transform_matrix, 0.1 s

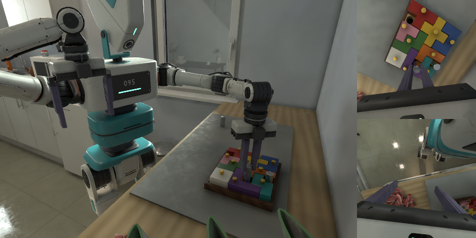R 285 -215 304, 0 0 -100, 0 100 0, 128. L 600 176 109, 0 -1 -100, 54 84 0, 24. Base. Camera 908 -395 537, -70 60 -38, 65 76 -1
right matrix: -1.000 0.001 -0.001 0.285 0.001 1.000 0.002 -0.215 0.001 0.002 -1.000 0.304; gripper: 0.128
left matrix: -0.839 0.544 0.001 0.600 0.544 0.839 -0.005 0.176 -0.004 -0.004 -1.000 0.109; gripper: 0.024
base: 0.000 0.000 0.000

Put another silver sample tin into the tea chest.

right matrix: -1.000 0.001 -0.001 0.285 0.001 1.000 0.001 -0.215 0.001 0.001 -1.000 0.304
left matrix: -0.839 0.544 0.000 0.600 0.544 0.839 -0.005 0.176 -0.003 -0.004 -1.000 0.103; gripper: 0.000
